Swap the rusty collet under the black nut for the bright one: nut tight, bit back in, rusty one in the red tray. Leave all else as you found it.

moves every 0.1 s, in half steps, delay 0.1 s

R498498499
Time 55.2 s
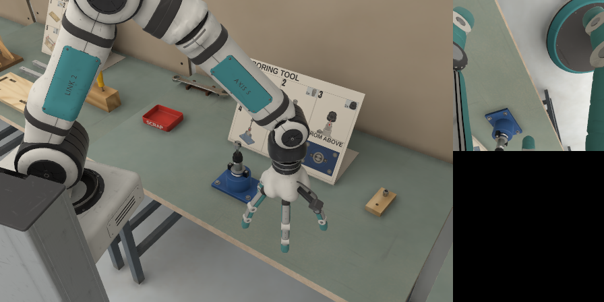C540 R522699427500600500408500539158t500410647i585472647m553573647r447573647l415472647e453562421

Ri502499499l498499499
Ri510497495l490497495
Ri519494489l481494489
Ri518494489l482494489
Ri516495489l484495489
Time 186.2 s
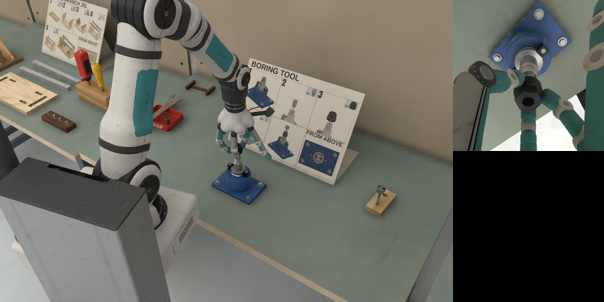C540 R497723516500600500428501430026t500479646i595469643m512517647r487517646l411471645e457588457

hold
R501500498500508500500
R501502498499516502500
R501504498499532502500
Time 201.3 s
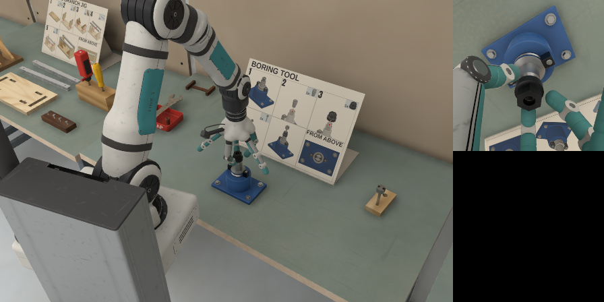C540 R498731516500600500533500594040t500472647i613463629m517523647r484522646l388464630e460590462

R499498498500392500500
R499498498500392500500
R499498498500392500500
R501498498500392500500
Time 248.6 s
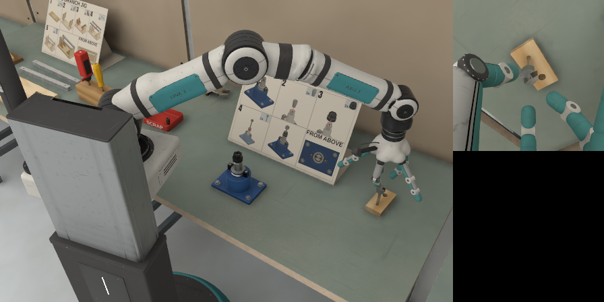C540 R599731486500600500564500577043t500470646i613463629m517524646r482524646l387464629e503631486

R503534503
R502544501
R500538500
R498526499
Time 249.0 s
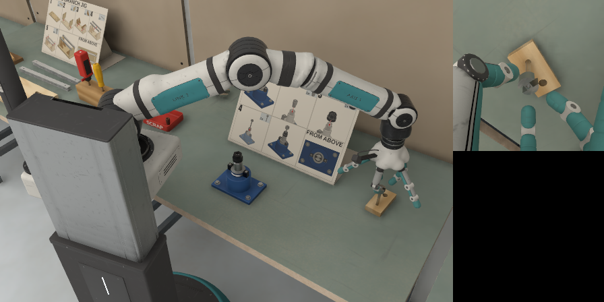C540 R599738486500600500564500577043t500470646i613463629m517524646r482524646l387464629e505636486

R498514499
R496510499
hold
hold
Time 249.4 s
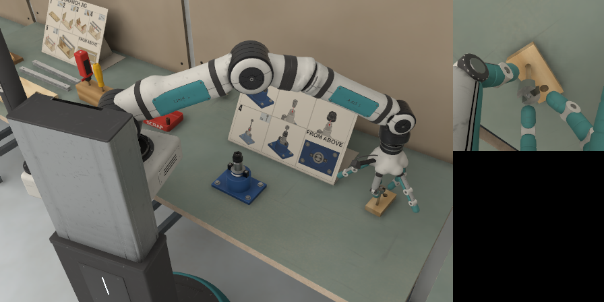C540 R599742486500600500564500577043t500470646i613463629m517524646r482524646l387464629e506638486

hold
R498500499m500499500r501499500
Rt500504500m498497500r503496500
R498500501t500507500m495494500r505493500
Rt500510500m494492500r506491500
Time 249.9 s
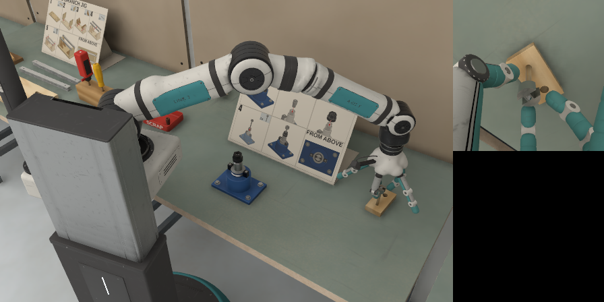C540 R600742486500600500564500577039t500472646i613463629m516522646r484522647l387464629e506638486

Rt500511500m493491500r507491500
Rt500501499m499498499r502498499
Rt500505497i497501503m497495497r504495497l504501503
Rt500511493i494502505m494492494r507491493l506502505
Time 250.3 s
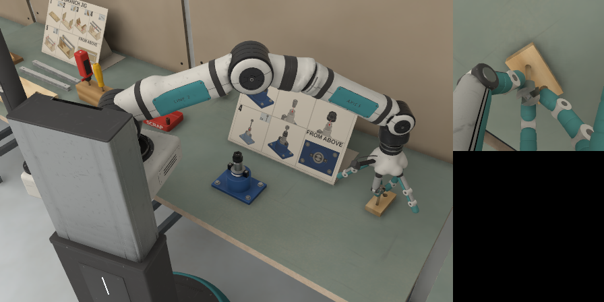C540 R600742487500600500564500577023t500480646i613463629m511516646r489516647l387464629e506638486

Rt500514493i494502505m493490494r507490494l506502505
Ri494502505l506502505
Ri494502505r506490494l506502505
Rt500510495i494502505m495493496r505492495l506502504
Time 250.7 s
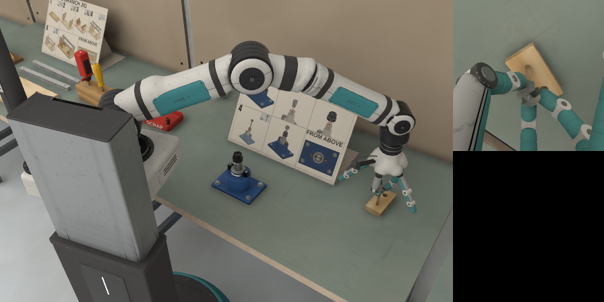C540 R599742487500600500564500577020t500482645i606466635m511514645r490515646l395466635e506638486

R498496499t500507497i494502504m496494497r504493497l506502504
R498486499i494502504l506502504
R498474499t500508496l507502504
R496454499i495502503l507502504
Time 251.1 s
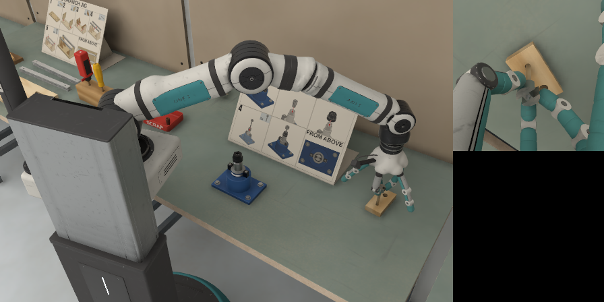C540 R600740487500600500564500577020t500481646i598468641m511514645r490514646l403468641e506637486

R494438500l507502504
R480426505t500510495i496501502m495493496r504492495l506502503
R459428511t500511494i497501502m494492495r505491494
R430442519t500513493i497501501m494491494r506490493
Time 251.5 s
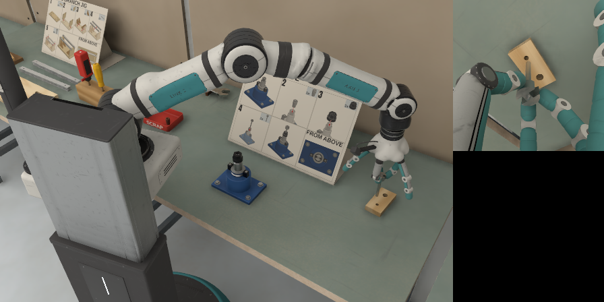C540 R597728487500600500564500577020t500481646i594470643m510514645r490514646l410471644e503630486

R403460526r506491494
R387470532500498500500
R382472534i497501501
R379474536
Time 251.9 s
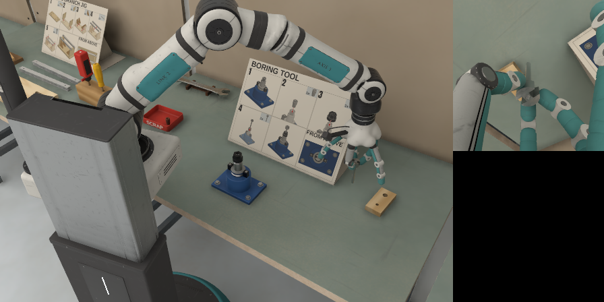C540 R577720493501600500563499578019t500481645i591471644m510514645r490514646l411471645e489610488

R380474534
R380474534499498502500
R380474534
R379474536
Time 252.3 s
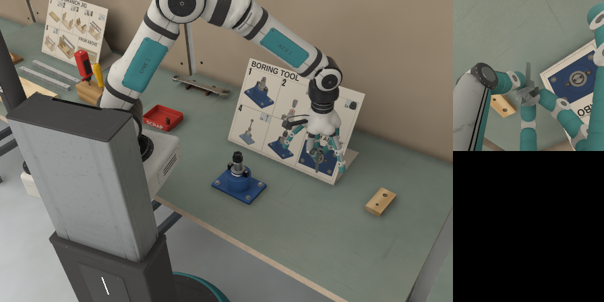C540 R551715501501600500562499578019t500481645i589471645m510514645r490514646l411471645e470595491

R379472536
R380472534501498502500
R380474534
R382476534
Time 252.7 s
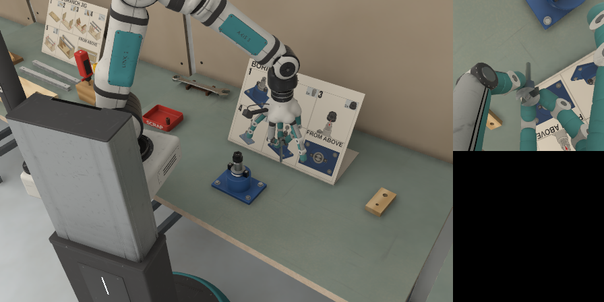C540 R522709509501600500562499579019t500481645i589471645m510514645r490514646l411471645e444583491

R386476534499498502500
R404478528
R427482521
R454488514r505491495
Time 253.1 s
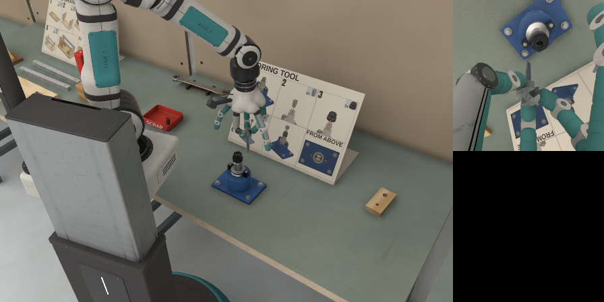C540 R502705515501600500561500579019t500481645i589471645m510514645r490514646l411471645e425581487

R472492511
R484496506
R489498503
hold
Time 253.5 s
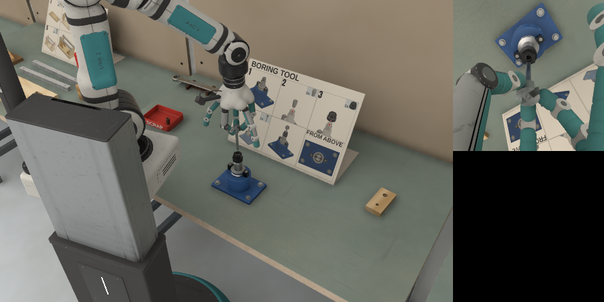C540 R497704516500600500561500579019t500481645i589471645m510514645r490514646l411471645e422581485

hold
R502498501
hold
R500498500
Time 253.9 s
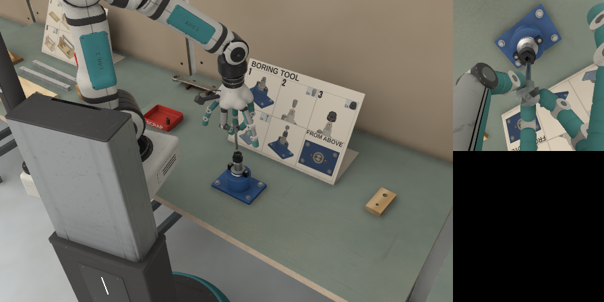C540 R497704517500600500561500579019t500481645i589471645m510514645r490514646l411471645e421581485

hold
hold
R502500499
hold
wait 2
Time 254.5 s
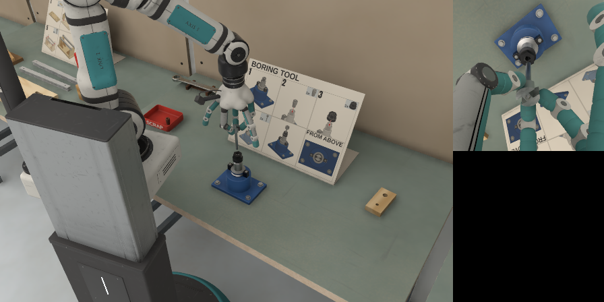C540 R497704517500600500561500579019t500481645i589471645m510514645r490514646l411471645e421581485

R501510498
R501520496
R501526496
R501524498m495491495r504491495
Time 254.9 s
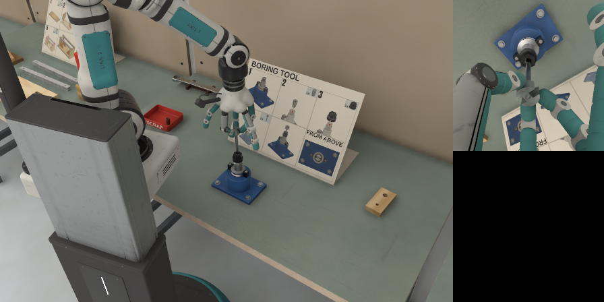C540 R497708516500600500561500579019t500481645i589471645m510514645r490514646l411471645e424581486

R500520500
R500512500
hold
hold
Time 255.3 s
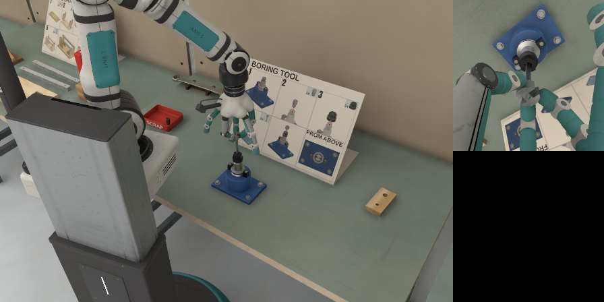C540 R497711516500600500561500579020t500481645i589471645m510514645r489514646l411471645e426581487

hold
R500508500
R500518500
R500526500
R501530498
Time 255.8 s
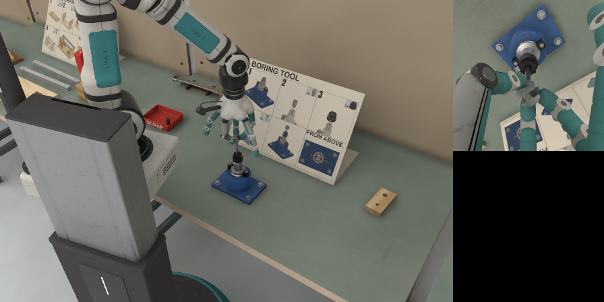C540 R497713516500600500561500579020t500481645i589471645m510514645r489514646l411471645e428581488

R501528498
R500522500
R500514500
R500508500
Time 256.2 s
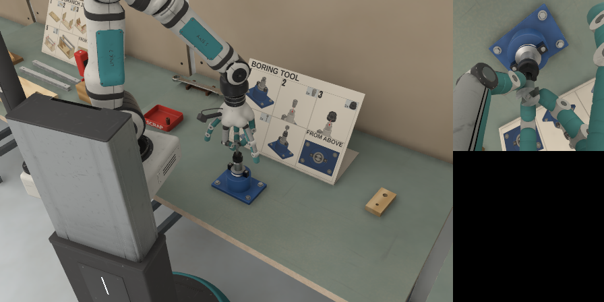C540 R497719516500600500561500579020t500481645i589471645m510514645r489514646l411471645e434582490

R501504498
hold
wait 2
R498500499t500507497m498495498r502495498
Rt500501500m500499500r500499500
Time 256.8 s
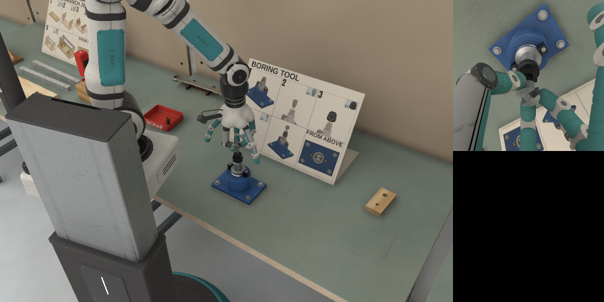C540 R497720516500600500561500579020t500481645i589471645m510514645r489514646l411471645e434582490

Rt500499500m500501500r500501500
Rm500501500r500501500
Rt500499499m501501499r499501499
R501498498
R501490498t500495500i502499499m504504500r497504500l498500499
R500478500t500491501i511496494m506508501r494509500l488496494
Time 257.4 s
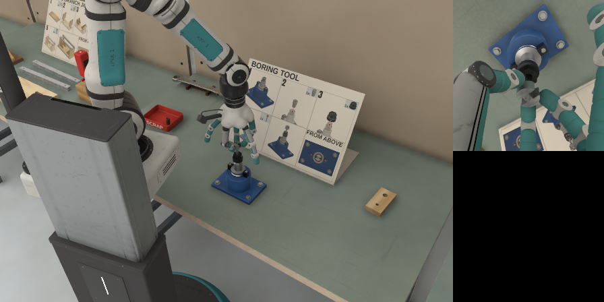C540 R497720516500600500561500579024t500479645i589471645m512516645r488516646l411471645e434582490

R501458498t500488501i513496492m507510501r493511501l484495491
R505442491t500487501i516495490m507511501r492511501l485495490
R514438467i514496490m506509501r494508501l490497492
R522442444i511496492l491497493
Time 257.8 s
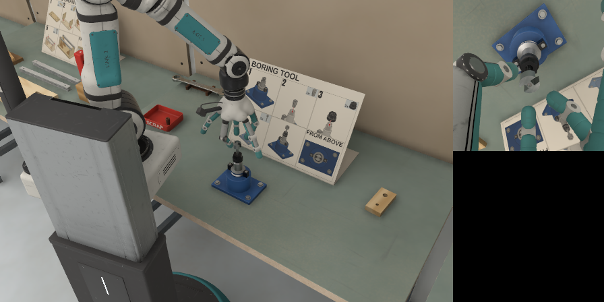C540 R497712515500600500561500579048t500467646i601467638m518525646r481526646l397467637e427581487

R528448431
R528454431500500500500i503499497l496498496
R522466444l498499498
R515480463i501500499
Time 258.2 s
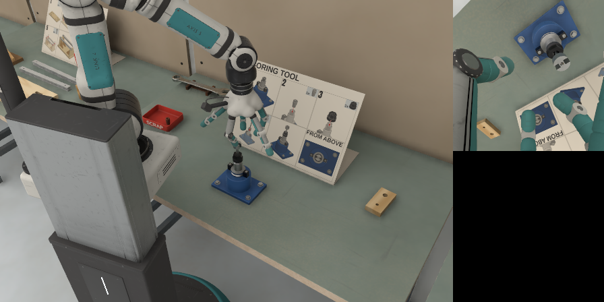C540 R503699501500600501561499579060t500462647i611464630m522530647r478531647l388464630e419581485

R509490482i504499496
Ri504499496
hold
Ri503499497
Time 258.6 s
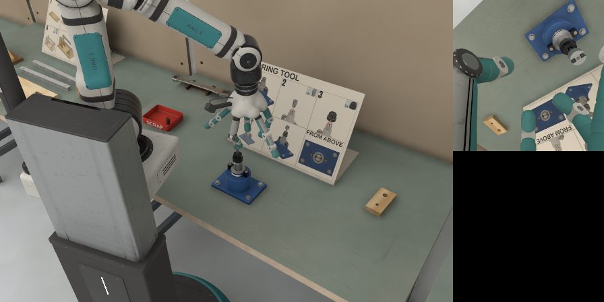C540 R505697497500600500561499579060t500462647i611464631m522531647r478531647l387463629e419581485

hold
hold
hold
hold
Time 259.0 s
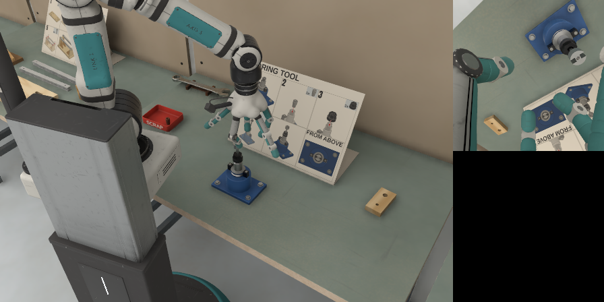C540 R505697497500600500561500579060t500462647i611464631m522531647r478531647l387463629e419581485

hold
hold
hold
hold
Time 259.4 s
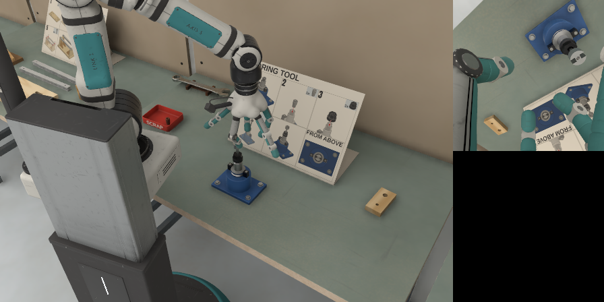C540 R505697497500600500561500579060t500462647i611464631m522531647r478531647l387463629e419581485

done
